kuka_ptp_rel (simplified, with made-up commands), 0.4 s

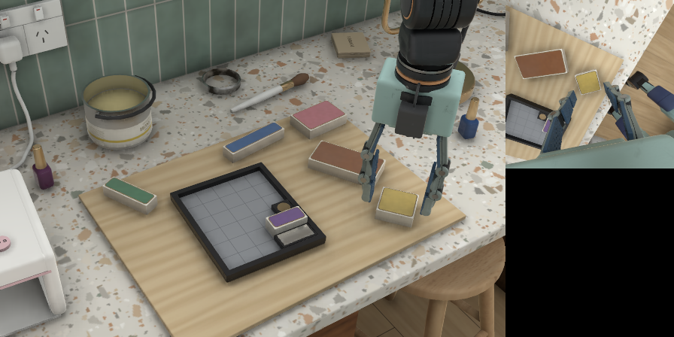R joints -16 32 -16 119 16 32 24, 450 15 58, 0 0 -100, -58 -82 0, 66. Torso joints 355. Camera -165 407 682, 73 -22 -64, -28 -96 2

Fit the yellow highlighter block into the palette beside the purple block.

PTP_REL {A1 0.83, A2 1.98, A3 0.87, A4 -0.21, A5 0.78, A6 -1.71, A7 -0.76}
GRIP(45.9)
